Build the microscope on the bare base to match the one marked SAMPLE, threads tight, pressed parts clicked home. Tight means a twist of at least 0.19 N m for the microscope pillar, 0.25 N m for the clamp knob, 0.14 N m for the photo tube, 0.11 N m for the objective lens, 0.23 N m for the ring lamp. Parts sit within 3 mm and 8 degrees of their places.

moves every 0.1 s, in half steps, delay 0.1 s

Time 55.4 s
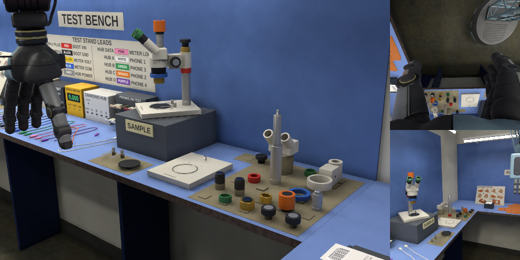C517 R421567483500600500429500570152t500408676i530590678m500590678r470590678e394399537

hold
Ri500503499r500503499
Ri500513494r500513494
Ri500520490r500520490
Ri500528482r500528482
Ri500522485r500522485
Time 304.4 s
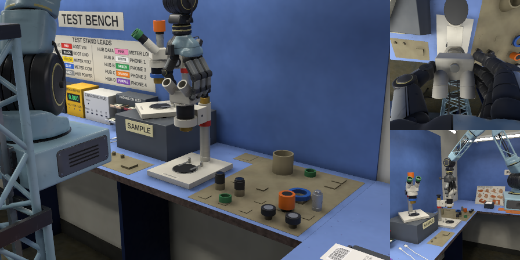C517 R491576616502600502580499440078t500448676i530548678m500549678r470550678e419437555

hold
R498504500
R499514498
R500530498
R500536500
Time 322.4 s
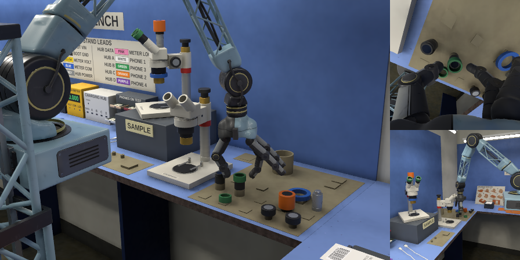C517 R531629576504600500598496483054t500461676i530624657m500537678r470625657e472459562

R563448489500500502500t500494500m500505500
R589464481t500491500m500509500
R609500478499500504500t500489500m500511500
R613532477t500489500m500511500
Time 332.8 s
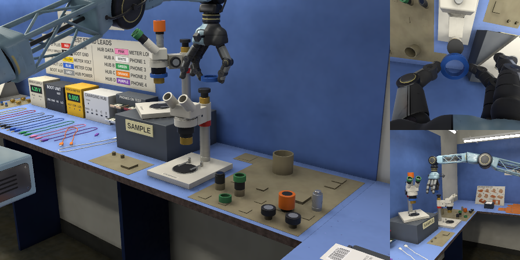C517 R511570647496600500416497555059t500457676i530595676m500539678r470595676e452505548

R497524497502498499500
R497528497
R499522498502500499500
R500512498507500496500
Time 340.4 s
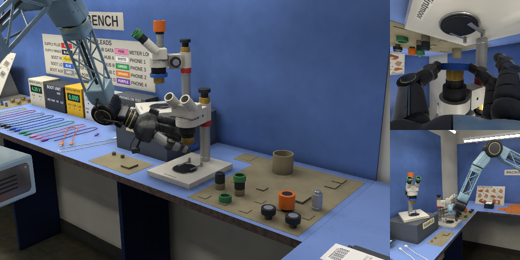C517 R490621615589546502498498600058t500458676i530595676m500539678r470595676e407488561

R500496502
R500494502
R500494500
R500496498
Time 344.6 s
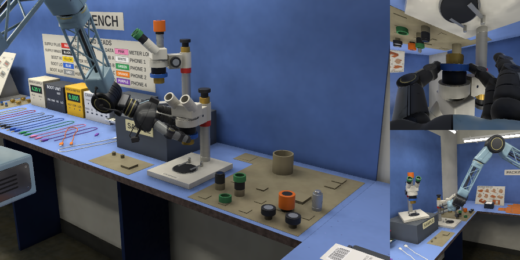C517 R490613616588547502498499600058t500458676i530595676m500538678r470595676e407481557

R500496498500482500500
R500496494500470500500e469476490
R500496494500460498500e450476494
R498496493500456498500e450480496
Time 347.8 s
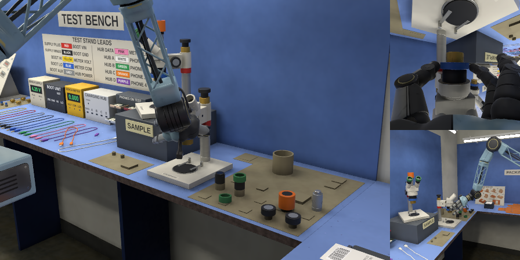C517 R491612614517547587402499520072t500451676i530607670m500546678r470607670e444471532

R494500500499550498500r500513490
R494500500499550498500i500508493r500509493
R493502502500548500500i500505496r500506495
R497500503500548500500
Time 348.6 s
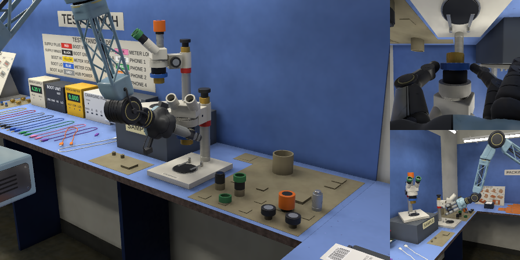C517 R491612614563547561431499572071t500452676i530625657m500546678r470625657e418470546

R495498503500544500500e424518532
R495500505500544500500e446518526
R497500503500542500500e472518520
R499500506500542500500e497518514
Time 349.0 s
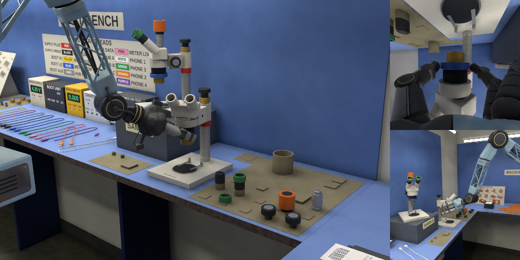C517 R490612614578547541455498589071t500452676i530625657m500546678r470625657e404473552

R499500506498544500500e518522511
R499502506498548500500t500501500m500499500e536528511
R499502504500542502500t500504500m500496500
R500502502500530502500t500505500m500495500
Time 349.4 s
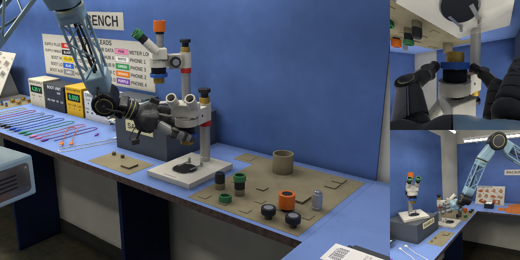C517 R490612615587547516483498599071t500452676i530625657m500546678r470625657e407477554

R498500500500512500500t500505500m500495500
R500500498498494500500t500505500m500495500
R503500497500476498500t500502499m500496499
R501498494500460498500t500505499i500497502m500491498r500495504e483474485
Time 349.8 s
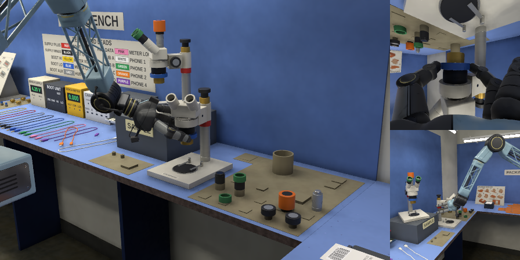C517 R490612616588547506494499600062t500457676i530625657m500542679r470625657e408479556

R500500492500454500500t500509498i500493506m500484496r500493506e468474488
R500500492500456500500t500510498i500492506m500482496r500493506e469478492
R500500492500458500500t500512498i500492506m500481496r500492506e495480488
R500500492498458500500t500512498i500492506m500481496r500492506
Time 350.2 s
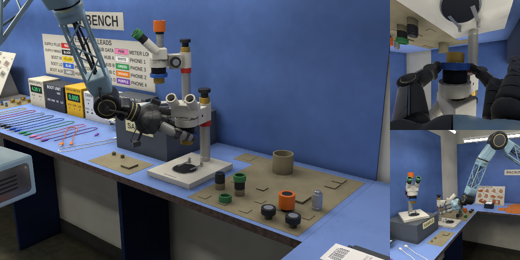C517 R490612615583547530466499594058t500458675i530619662m500539678r470619662e404475554

R500500492498458500500i500492505r500492506
R502500492500458500500i500492505r500492505
R502500492500456502500i500492505r500492505
R502500492500456502500t500511498i500492505r500492505
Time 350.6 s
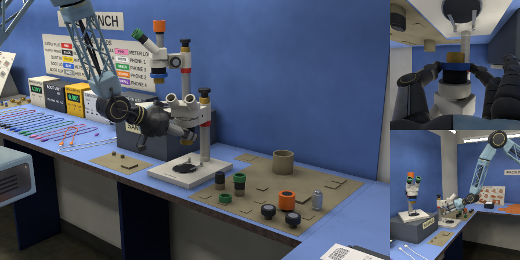C517 R491612614572547552442500581057t500459676i530609669m500539678r470610669e411472549

R502500492500454500500i500492505m500482496r500492504
R502500492500452500500i500492504r500494503
R504500493500450500500
R504500493500450502500i500496502r500496502e589500448
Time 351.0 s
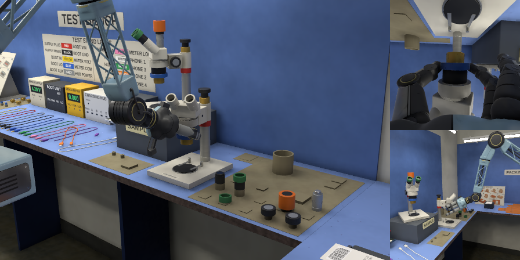C517 R491612614553547571420500560057t500459676i530600674m500539678r470600674e426470542

R504500493500452502500t500510498i500497501r500496502e587502448
R504500493500452500500m500483496e581506450
R504500493500450500500r500497501
R506500493500450500500t500511498
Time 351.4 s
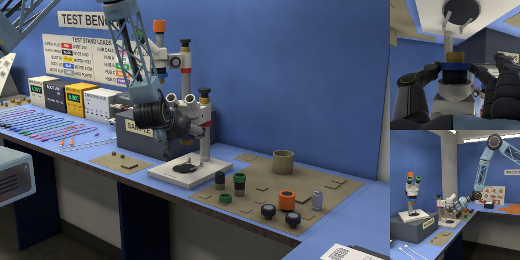C517 R492612614528547584405500531058t500458676i530595676m500539678r470596676e442470533

R506500493500448500500t500512498m500483496e545524485
R505500495500446500500e533530500
R505502495498448501500t500507499m500489498
R505502495498460501500t500502500m500499500
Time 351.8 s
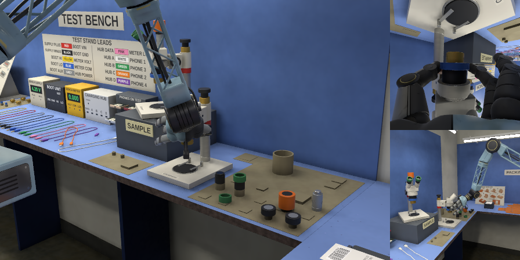C517 R492612615497547588400500497057t500458676i530595676m500538678r470594676e452474529

R503502495500478500500t500500499m500501500
R499502496500498500500t500499500m500501500
R494500499500518500500m500501500
R492498500502538500500t500499500m500501500
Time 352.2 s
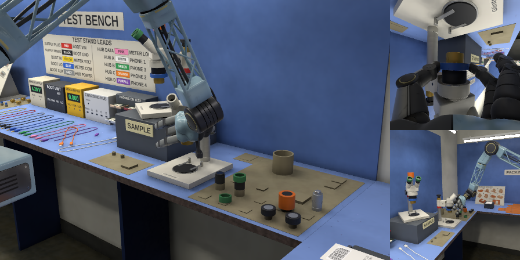C517 R493612614482548586402500480061t500456676i530595676m500540678r470594676e456478528

R492498500502548500500t500497500m500504500e469468498
R492500500500550500500t500495500i500513493m500505500r500514493e462470505
R494500500500550500500i500520489r500517491
R491500502500550500500t500498500i500520488r500517490
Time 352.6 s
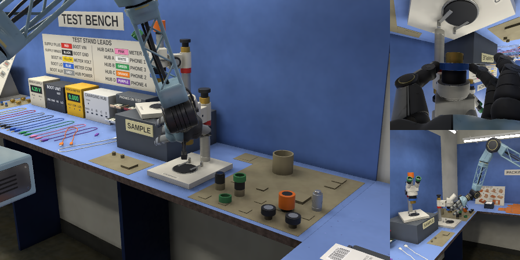C517 R492612614511547588401499513068t500452676i530601673m500544678r470601674e447471530

R491500502500550500500i500515490r500516489
R494500500500548500500t500501500i500512491r500514489
R496500501500548500500r500511491
R495500505500548500500i500505496
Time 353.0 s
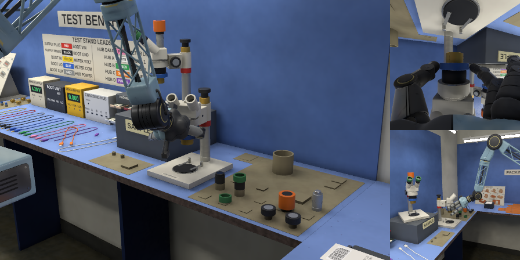C517 R491612614535547581409499540071t500451676i530619661m500545678r470618662e438470535

R495500505498548500500i500502498
R495500503498550500500r500502499
R495500505500548500500
R494500507500546498500i500503497
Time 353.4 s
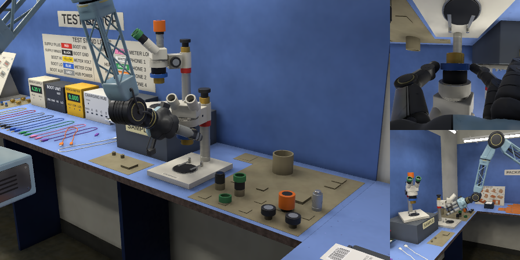C517 R491612614559548566426499567070t500452676i530623659m500545678r470624657e423470543

R495500505499544498500
R495498505498544500500
R495498505500544500500e444518527
R499498506500544500500e477518519
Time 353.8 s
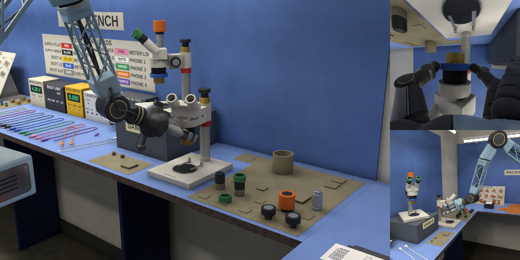C517 R490612614575547545449499586070t500452676i530622659m500545678r470625657e407472551

R499500506500544500500e503518513
R499498506500544500500e520522511
R499500506500546500500t500501500i500502498m500499500e537528509
R499502504500540502500t500505500m500495500
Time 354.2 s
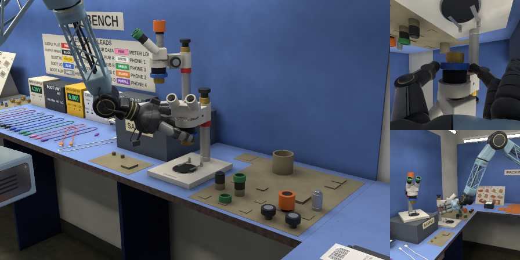C517 R490612615586547522476498597070t500452676i530623659m500545678r470625657e406476554

R499502504500530502500
R498498501500516500500t500505500m500495500
Rt500505500m500496500
Rt500503499m500495499r500499501
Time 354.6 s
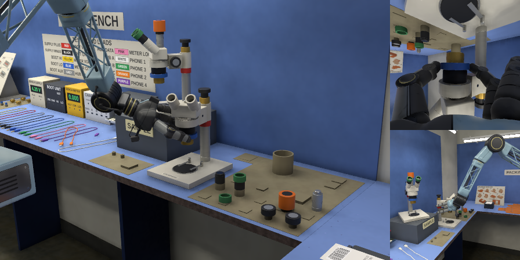C517 R490612616588548503498498600062t500456676i530622660m500541678r470625657e409480556

Rt500507499i500499500m500488498r500496503
Rt500511498i500495504m500481496r500492507
Ri500493506m500481496r500492506
Rt500512498i500494505m500480496r500492506
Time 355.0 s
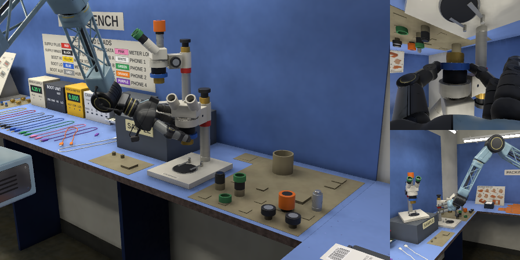C517 R490612616588547503498498600059t500458676i530617663m500540678r470621660e409480556

R502498499t500512498i500495503r500492506
Ri500495503r500492505
Rr500492505
Ri500502499r500492505
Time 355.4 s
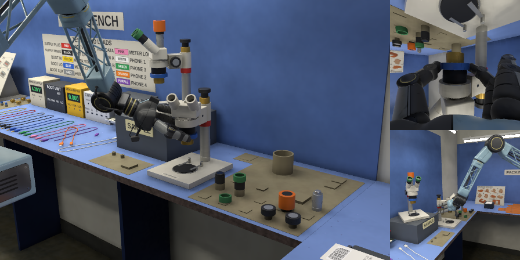C517 R490612616588548503497498600058t500458676i530607671m500540678r470611667e409480556

Rr500492505
R500498498500498500500r500492505
R500500498500490500500
R501500496500480500500
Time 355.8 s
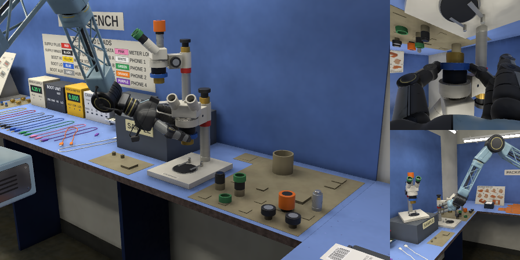C517 R490612616588548503497498600058t500458676i530607671m500540678r470602674e409480556

R501498496500466498500e489474487
R501498494500456498500e472472489
R501500494500454500500e465476491
R502500492498456500500e482480489
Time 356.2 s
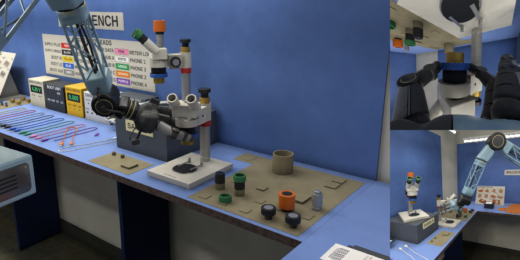C517 R490612615586547522476498597058t500458676i530608671m500539678r470599675e407476554

R502500492498458500500e517480482
R504500493500458500500
R503500495500458500500
R503500495500458500500
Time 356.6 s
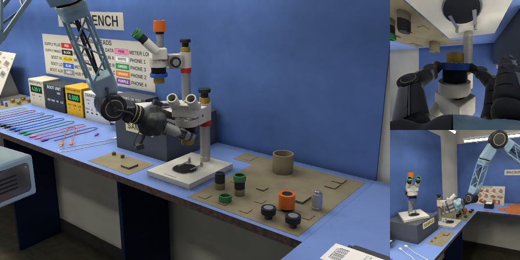C517 R491612614576547545449499586058t500458676i530608671m500539678r470598675e408472550

R503500495500456500500
R503500495500454500500
R503500495500454500500
R505500497500452500500
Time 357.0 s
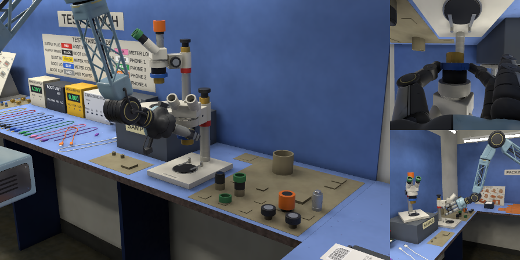C517 R491612614559547565426500567058t500458676i530608671m500539678r470598675e422470544

R505500497500452500500e589500450
R505500497500452500500
R507500498500452500500m500482496r500500499
R505500497500450500500
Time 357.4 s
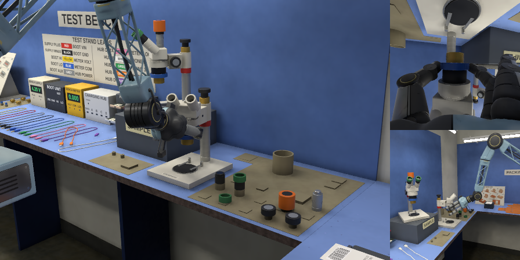C517 R491612613536548580409500541058t500458676i530608671m500539678r470598675e438469535

R507500498500450500500
R506500500500450500500t500512498m500483496r500497501e553522476
R506500500500448500500e538530495
R506500500500446500500t500509498m500487497r500498501
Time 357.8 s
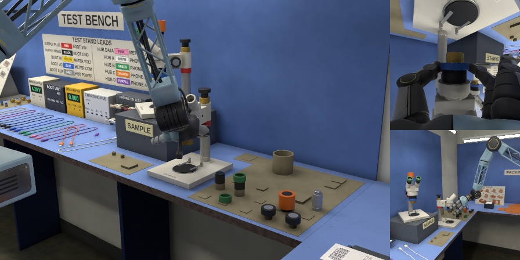C517 R492612614508548588400500509058t500458676i530608671m500539678r470598675e450472528

R504500499500456500500t500503499m500496499r500501500
R502500499500472500500t500501500m500501500r500503499
R498500500500494500500t500499500r500502499
R498500501502512500500m500501500
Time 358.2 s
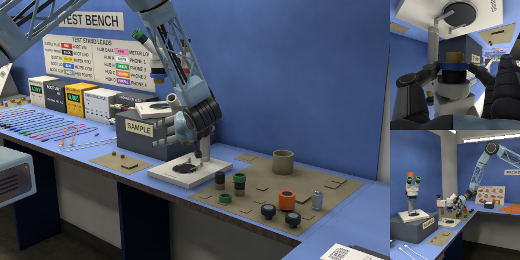C517 R493612614482548586402500480060t500456676i530608671m500539678r470597675e456477528

R493500502502532500500t500499500m500501500
R493498502502546500500t500498500m500504500e469470500
R491498502500552500500t500496500i500506496m500506500r500509495
R492500500500552500500t500496500i500507495m500506500r500516491
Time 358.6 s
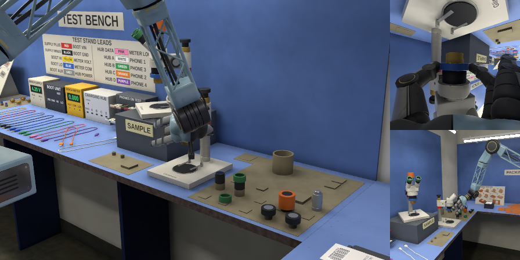C517 R492612614497547588400499497064t500454676i530608671m500542678r470598675e453474528

R492500500500550500500t500496500i500513490m500503500r500516490
R493500502500548500500t500499500i500510492r500515489
R495498503500548500500t500501500i500509492m500499500r500512491
R495500503498550500500i500505496r500509493
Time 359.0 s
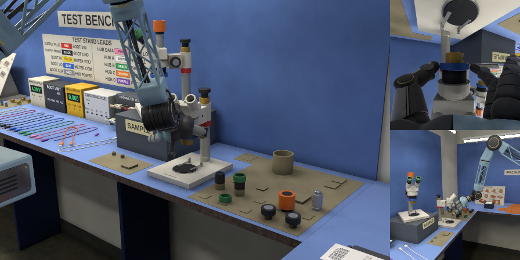C517 R491612614526547584405499530073t500450676i530618663m500546678r470614665e443470532

R493500502498550500500i500505496r500506496
R493500502500550498500
R495500503500550498500i500504496r500501499
R495500503498548500500
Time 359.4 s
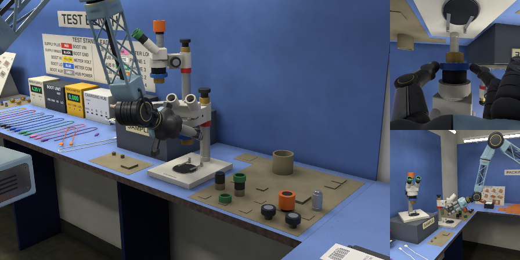C517 R491612614551547571419499559071t500452676i530622659m500546678r470625657e428469541

R493498504498546500500i500502498r500502498
R495500503500546500500
R495502505500546500500r500504496e425520537
R497500505500544500500e441518528
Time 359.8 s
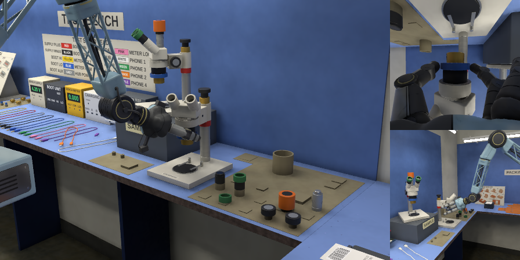C517 R491612614571547552441499581071t500452676i530625657m500546678r470622659e412471549

R495498505498542500500e466518520
R497498503498542500500r500504496e492518515
R499500506500546500500r500503497e515522512
R499500506500550500500e525528515
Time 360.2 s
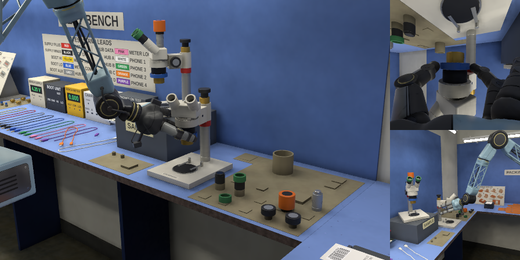C517 R490612615584547527470499595071t500452676i530625657m500546678r470622660e406475553

R497502503500544502500t500504500m500496500
R496502501500532502500t500505500m500495500
R498500501500514500500t500505500m500495500
R499500498498496500500t500505500m500495500
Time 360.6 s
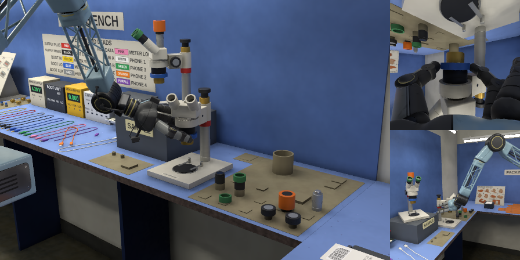C517 R490612615588548506494498600066t500454676i530625657m500543678r470621660e408479555

R501500496498476500500t500502499i500499501m500496499
R501498494500462498500t500506499i500495505m500489498r500501499e478474488
R502500492500454498500t500510498i500493506m500483496r500497503e463476491
R500500492500456500500t500511498i500493506m500482496r500493505e465480493
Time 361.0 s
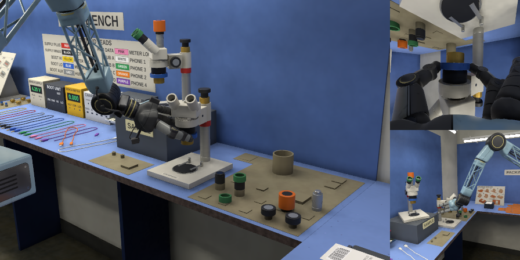C517 R490612615587547517482499598061t500457676i530624658m500541678r470620661e407477554

R500500492500458502500t500513498i500492506m500481496r500492506e493480488
R500500492500460502500i500492506r500492506
R502500492500458500500i500492506r500492505
R502500492500458500500t500511498i500492505r500493504
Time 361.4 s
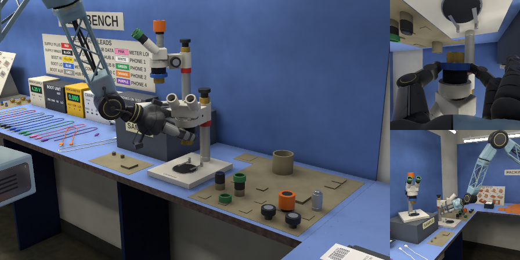C517 R491612614578547541454499589058t500459675i530614665m500540678r470612667e405473552

R502500492500456500500i500492505r500496502
R501500494500456500500i500493504r500494503
R501500494500454500500i500493504m500480496r500493504
R502500492500452500500
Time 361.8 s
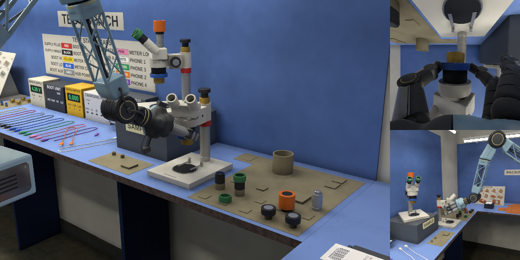C517 R491612614564547561431500572058t500459676i530605671m500540678r470605671e418470546

R504500493500450502500i500495503r500495503e593496449
R504500493500450502500e592498447
R504500493500450500500e587504448
R503502495500450500500
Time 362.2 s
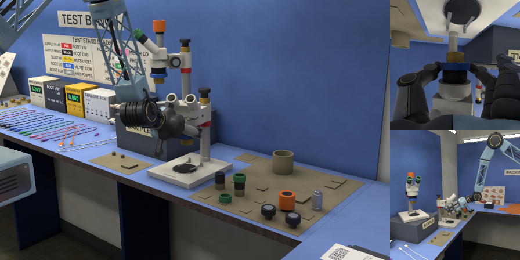C517 R492612614538547580410500543058t500458676i530599675m500539678r470598676e438469535

R505500495500450500500m500482496r500500499
R505500495500450502500
R505500495500448502500e547524485
R505500495500446500500t500511498i500500499m500483496r500498501e535532501
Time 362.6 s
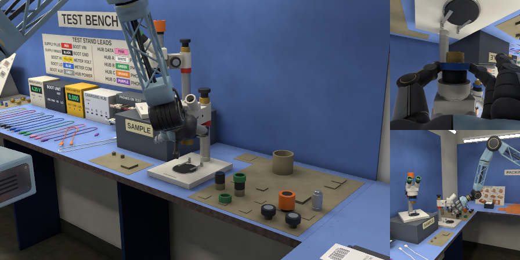C517 R492612614513547587401500515058t500458676i530598675m500539678r470597675e448471529

R505502497500448500500t500507499m500490498r500498501
R503502495500460500500t500501500i500501500m500498500r500499500
R503502495500478500500t500501500i500501500m500501500r500501500
R499502498500498500500t500499500m500501500
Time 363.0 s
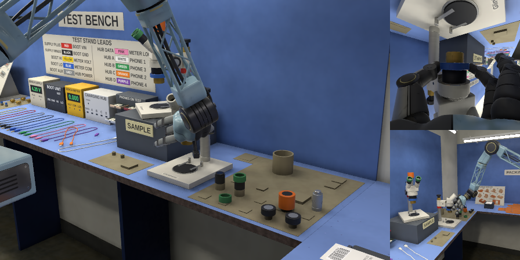C517 R493612614484547587402500482059t500457676i530599675m500539678r470595676e455477529

R496500501500518502500m500501500r500501500
R493498502500538502500t500499500m500501500
R491498502500548500500t500496500m500505500e468466498
R490498499500552500500t500495500i500512493m500506500r500513493
